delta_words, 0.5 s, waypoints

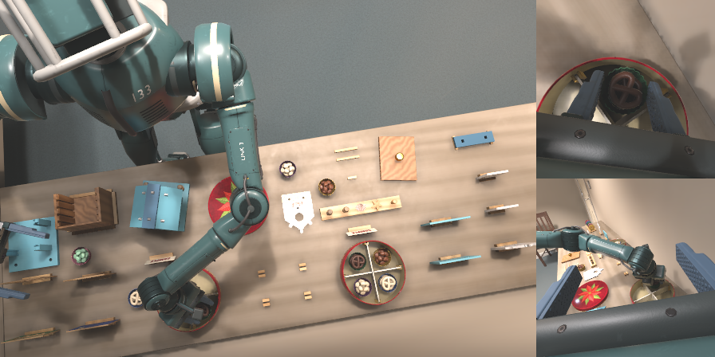R -477 811 -12, 97 9 -22, -22 -1 -98, 110. L -184 1130 -139, 40 87 -29, -59 0 -81, 50. Base. Camera 1182, 0 98 20, 100 0 0

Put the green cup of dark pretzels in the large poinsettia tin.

R right 0 L down 23 tipaway 0 close 2 B500500500
